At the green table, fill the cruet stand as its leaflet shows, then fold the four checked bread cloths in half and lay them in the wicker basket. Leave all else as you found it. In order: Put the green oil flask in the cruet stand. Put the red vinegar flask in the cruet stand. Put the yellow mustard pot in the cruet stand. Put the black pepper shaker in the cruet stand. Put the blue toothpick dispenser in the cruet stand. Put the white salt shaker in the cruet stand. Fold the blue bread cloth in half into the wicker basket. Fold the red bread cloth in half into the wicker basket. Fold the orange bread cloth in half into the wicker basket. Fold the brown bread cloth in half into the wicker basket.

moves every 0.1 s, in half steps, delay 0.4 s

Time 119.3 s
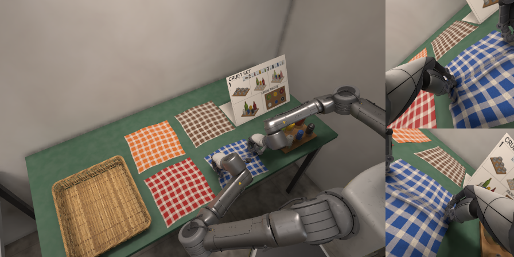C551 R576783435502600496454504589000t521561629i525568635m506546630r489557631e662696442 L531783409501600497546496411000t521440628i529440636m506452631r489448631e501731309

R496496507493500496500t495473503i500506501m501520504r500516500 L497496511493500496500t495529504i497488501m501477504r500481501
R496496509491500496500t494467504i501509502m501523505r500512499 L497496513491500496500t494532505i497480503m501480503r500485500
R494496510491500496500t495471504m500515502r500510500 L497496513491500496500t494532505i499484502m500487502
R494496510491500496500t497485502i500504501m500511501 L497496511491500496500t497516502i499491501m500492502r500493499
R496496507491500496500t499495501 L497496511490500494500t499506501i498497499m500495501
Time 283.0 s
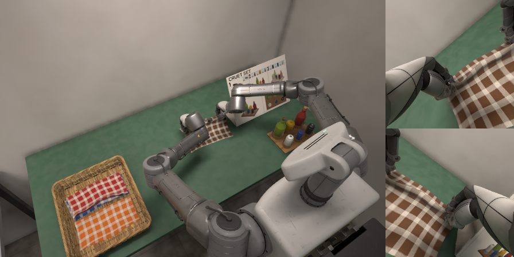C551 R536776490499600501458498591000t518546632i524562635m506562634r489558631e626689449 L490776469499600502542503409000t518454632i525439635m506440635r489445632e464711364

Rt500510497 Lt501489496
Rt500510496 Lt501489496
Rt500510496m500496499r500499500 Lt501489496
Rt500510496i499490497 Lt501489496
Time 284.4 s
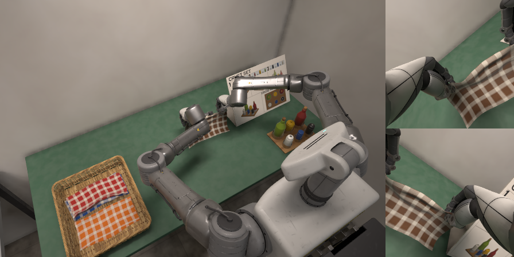C551 R536761489499600502457497590000t518546632i525562635m506562635r489557631e629680449 L490761468499600502542503409000t518454632i525440635m506441634r489445632e458701364

R487430477502498499500t501511496 L489430474t501489496
R478438465t501511496i498490496 L477440463500498500500t501489496
R467452455500498500500t501511496 L467452451t501489496e461472465
R456468446500498500500t501511496 L459470443500498500500t501489496e459482459
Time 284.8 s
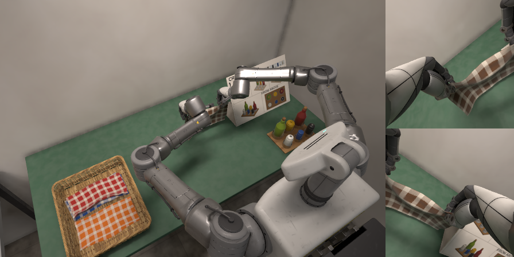C551 R536746487499600503457497590000t518546632i525562636m506561635r489556631e631671449 L490745466499600503543503410000t518454633i525439635m506441634r489445632e455693363

R452480441500498500500t501511496i499489496 L454484440500496500500t501489496e457488450
R450488439502496499500t501511496 L453490438t501489496
R452492441t501511496 L453492438t501489496
R452492441500498500500t501511496 L455492438498498501500t501489496
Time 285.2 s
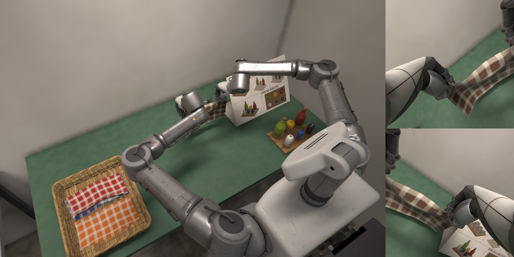C551 R530734480498600504456496590000t518546632i524562636m507561635r489556631e627666449 L485734458499600504544504410000t518454633i525439635m506441634r489445632e447687355

R452490441500498500500t501511496 L455492438t501489496
R452492441500498500500t501511496 L455492438500498500500t501489495
R452492441500496500500t501511496 L453490438500498500500t501489495
R452492441t501511496 L454490440500496500500t501489496e472486439
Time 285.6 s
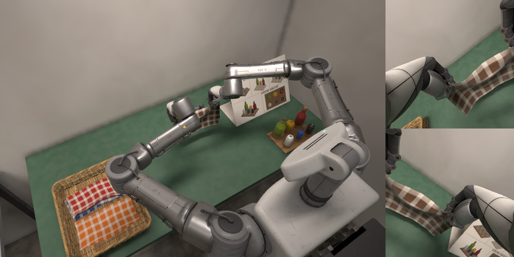C551 R520732468498600504454495589000t518546632i525562635m507561635r489556631e618665449 L475732445498600504546504411000t518454633i525439635m506440634r489445632e438686343

R455492442t501511496 L456492440t501489496e473482435
R455492442501498502500t501511496 L456492440t501488496
R455492442t501511496 L456492440500498500500t501489496
R453492445500498500500t501511496 L454490440t501489496
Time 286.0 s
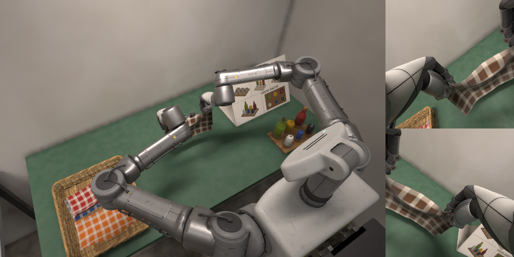C551 R510731455498600504452495588000t518546632i525562635m507561635r489556631e606664448 L466730432498600504547505412000t518454632i525440635m506441634r489445632e431684329

R451492445500498500500t501511496 L452494441498498501500t501489496
R449494446t501511496 L451494443498498501500t501489496
R450496448501498502500t501511496 L450494448t501489496
R449496450t501511496 L449494450t501489495e492476434
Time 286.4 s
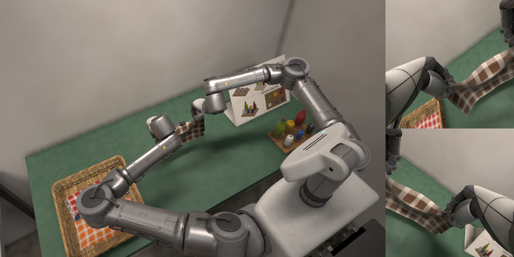C551 R500729443498600504451495587000t518546633i525562635m507561635r489556631e594664445 L456729419498600505549505413000t518454633i525439635m506441634r489445632e426681313

R447496453t501511496 L447496451t501489495e496472435
R445498451t501511496 L445498451t501489496
R445498451t501511496 L445498451t501489496
R445498453t501511496 L443498452t501488496
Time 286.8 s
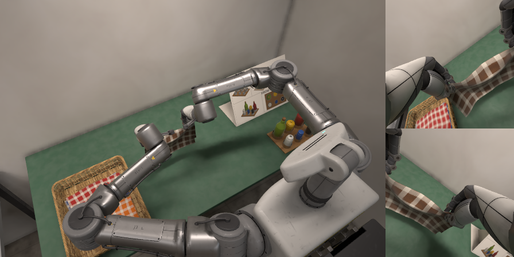C551 R488729432498600505450495587000t518546633i525562636m507561635r489556631e581663440 L445728408498600504549505413000t518454633i525439635m506441634r489445632e425676298

R448498455t501511496 L445498453t501489496
R450498456t501511496 L448498455t501489496
R455498459t501511496 L453496459t501489495
R461498463t501511496 L461496463t501489496
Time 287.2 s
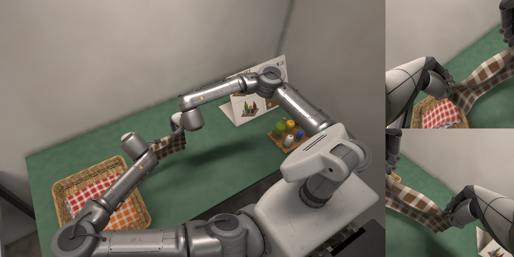C551 R476729422498600504450495587000t518546633i525562636m507561635r489556631e567664432 L433728397498600504549505413000t518454633i525440635m506441634r489445632e425671284

R467498470t501511496 L467498470501498502500t501489496
R472498475t501511496 L472498475t501489496
R480498481t501511496 L478496481t501489496
R485498485t501511496 L485496485t501489496
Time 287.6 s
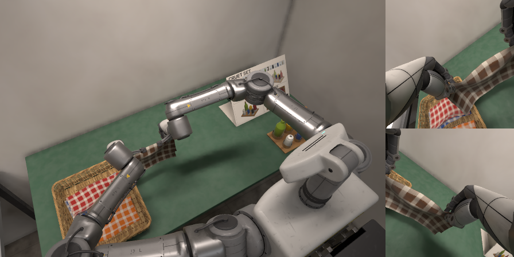C551 R465729413498600504450495587000t518546633i525562636m507561635r489556631e557665424 L422728388498600504549505413000t518454632i525439635m506441634r489445632e427666274

R493498490t501511496 L493498490t501489496
Rt501511496 Lt501489496
Rt501511496 Lt501489495
Rt501511496 Lt501489495
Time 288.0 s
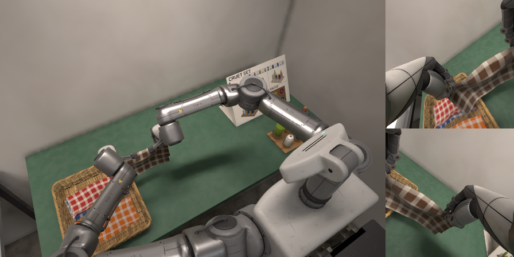C551 R459729408498600504450495586000t518546633i525562636m507561635r489556631e552665419 L415728383497600504550505414000t518454633i525439635m506441634r489445632e429664270

Rt501511495 Lt501489496
Rt501511495 Lt501489496
Rt501511496 Lt501488496
R506498500t501511496 L506498500t501489496
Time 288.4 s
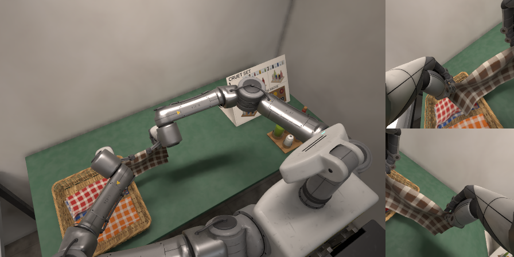C551 R458729407497600505450495586000t518546633i525562636m507561635r489556631e552665419 L415728382497600504550505414000t518454632i525439635m506441634r489445632e429664269

Rt501511496 Lt501489496
Rt501511496 Lt501489495
Rt501511496 Lt501489496
Rt501511496 Lt501489496
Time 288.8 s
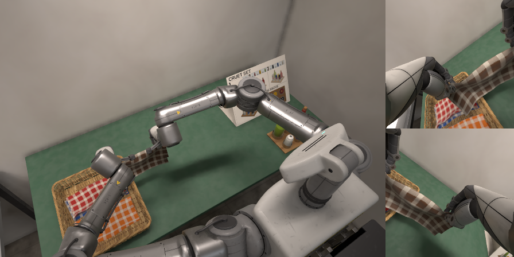C551 R458729407497600505450495586000t518546632i525562635m507561635r489556631e552665419 L415728382497600504550505414000t518454633i525439635m506441634r489445632e429664269

Rt501511496 Lt501489496
Rt501511496 Lt501489496
Rt501511496 Lt501489496
Rt501511496 Lt501489496
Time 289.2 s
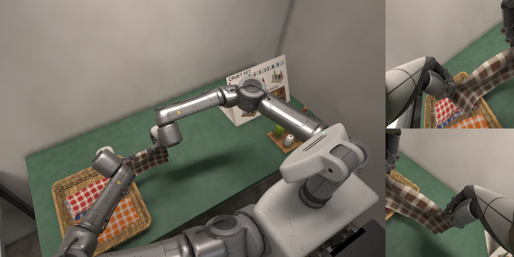C551 R459729407497600504450495586000t518546632i525562635m507561635r489556631e552665419 L415728382497600504550505414000t518454633i525439635m506441634r489445632e429664270

Rt501511496 Lt501489496
Rt501511496 Lt501489495
Rt501511496 Lt501489495
Rt501511496 Lt501489496 B500505500
Rt501511496 Lt501489496 B499514500
R501498498t501511496 L499498498t501488496 B499525499
R496498495501500498500t501511496 Lt501489496 B499535499
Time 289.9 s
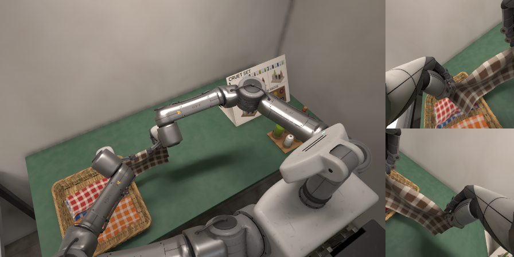C551 R459729407497600505450495586000t518546632i525562635m507561635r489556631e552665419 L415728382497600504550505414000t518454632i525439635m506441634r489445632e429664270

Rt501511496 L496500495t501489496 B498543500
Rt501511496 Lt501489495 B497549500
Rt501511496 Lt501489496 B498554500
Rt501511496 Lt501489496 B498556500
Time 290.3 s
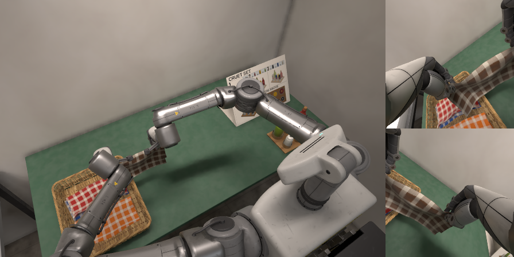C551 R454728404497600504450495587000t518546632i525562635m507561635r489556631e544665414 L410728379497600504550505413000t518454633i525439635m506441634r489445632e421664265

Rt501511496 Lt501489496 B498554500
Rt501511496 Lt501489496 B498552499
Rt501511496 Lt501489496 B498547499
Rt501511496 Lt501489496 B498541500
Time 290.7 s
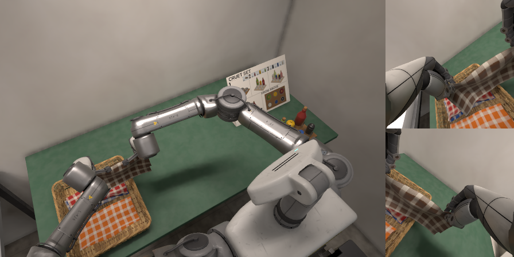C551 R437729393498600505450495587000t518546632i525562635m507561635r489556631e530665405 L393728369497600504550505413000t518454632i525440635m506441634r489445632e407664256

Rt501511496 Lt501489496 B498532500
Rt501511496 Lt501489495 B499522500
Rt501511496 Lt501489495 B500510500
Rt501511496 Lt501489496
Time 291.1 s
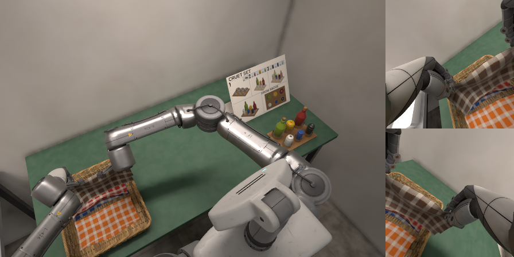C551 R417729381498600505450495587000t518546633i525562635m507561635r489556631e509665392 L373728356498600504550505413000t518454633i525439635m506441634r489445632e385664243

Rt501511496 Lt501488496
Rt501511496 Lt501488496
Rt501511496 Lt501489496
Rt501511496 Lt501489495
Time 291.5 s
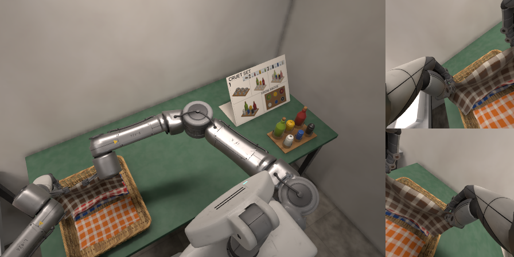C551 R410729376498600505450495587000t518546633i525562636m507561635r489556631e504665389 L366728352498600504550505413000t518454632i525440635m506441634r489445632e380664240

Rt501511496 Lt501489495
Rt501511496 Lt501489495
Rt501511496 Lt501488496m500504499
Rt501511496 Lt501488496
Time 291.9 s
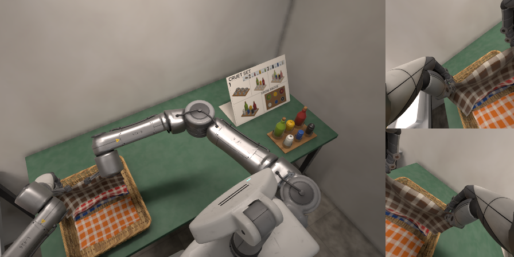C551 R411729377498600505450495587000t518546633i525562636m507561635r489556631e504665388 L367728352497600504550505413000t518454633i525439636m506440634r489445632e380664239

Rt501511496 Lt501488496
Rt501511496 Lt501488495r500501500
Rt501511496 Lt501488495i498511496
Rt501511496 Lt501488495
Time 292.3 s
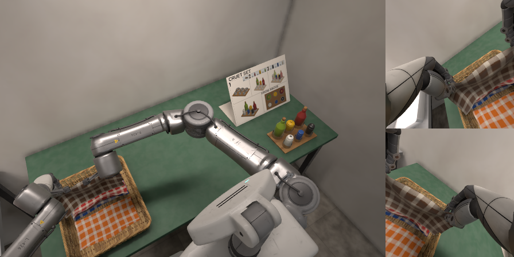C551 R411729377498600505450495587000t518546633i525562636m507561635r489556631e504665388 L367728352497600504550505413000t518454632i525440635m506441634r489445632e380664239

Rt501511496 Lt501488495
Rt501511496 Lt501488495
Rt501511496 Lt501488495
Rt501511496 Lt501488495
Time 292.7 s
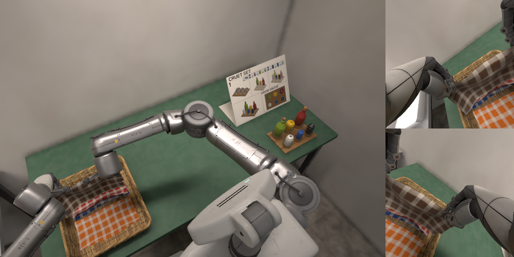C551 R411729377498600505450495587000t518546633i525562636m507561635r489556631e504665388 L367728352497600504550505413000t518454633i525440636m507441635r489446632e380664239

Rt501511496 Lt501488495
R502502499t501511496 L502502499t501488495
R502506501t501511496 L502506499t501488495
R502514501t501511496 L502514501t501488495
R501518502502500501500t501511496 L501518502502500501500t501488495
R499524502t501511496 L499524504t501488495
R499526504t501511496 L499526502t501488495
R499528504501500502500t501511496 L499528502502500501500t501488495
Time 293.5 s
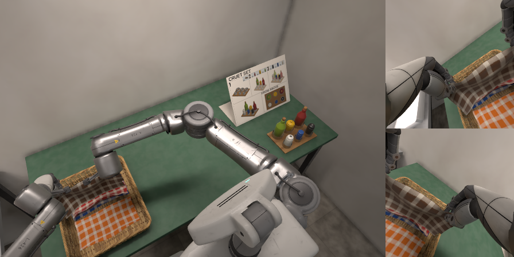C551 R410730377498600505450495587000t518546633i525562636m507561635r489556631e503666388 L367729352497600504550505413000t518454633i525440636m507441635r489446632e380665240

R499526504t501511496 L499528504t501488495
R499526504503500503500t501511496 L501528504t501488495
R499526504t501511496 L501526502502500501500t501488495
R499528504t501511496 L499528502t501488495
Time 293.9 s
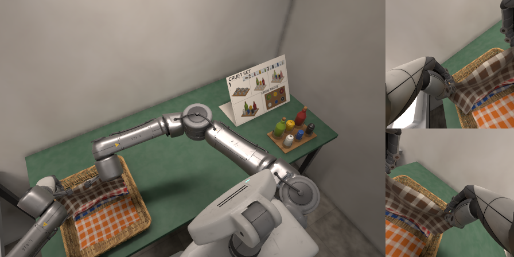C551 R410735378498600506450494587000t518546633i525562636m507561635r489556631e503668388 L366734353497600505550506413000t518454633i525440635m507441635r489446632e379668241

R501528502501500502500t501511496 L501528502502500501500t501488495
R504528499502500501500t501511496 L502528499t501488495
R505528495502500501500t501511496 L505526495502500501500t501488495
R507524490503500503500t501511496 L509524487502500501500t501488495
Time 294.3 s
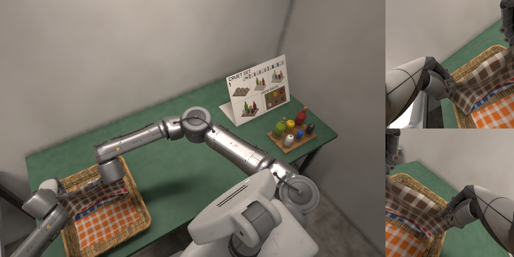C551 R409741379496600507450492586000t518546633i525562636m507561635r489556631e502671387 L365741354496600506550507414000t518454633i525440635m507441635r489446632e379672241

R512520482t501511496 L512522484502500501500t501488495
R515516479502500501500t501511496 L513518480502500501500t501488495
R516514477t501511496 L516514477502500501500t501488495
R518512474502500501500t501511496 L518512474502500501500t501488495
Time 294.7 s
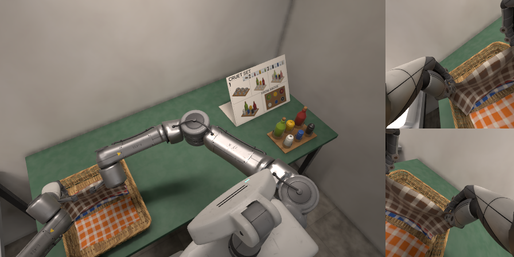C551 R408748379495600508451490586000t518546633i525562636m507561635r489556631e501676387 L365748354496600508549509414000t518454633i525440635m507441635r489446632e379676241

R518510474t501511496 L518510474502500501500t501488495
R518510474t501511496e496516495 L515510473t501488495
R516510475502500499500t501511496 L518510474t501488495
R516510477t501511496 L516510477502500501500t501488495
